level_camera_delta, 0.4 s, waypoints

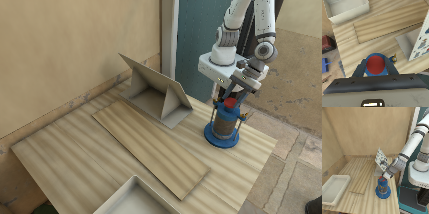R 292 555 646, -47 84 -28, -50 1 87, 54. Base. Camera 778, 0 67 74, 100 0 0

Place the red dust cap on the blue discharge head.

R501506500500500500490
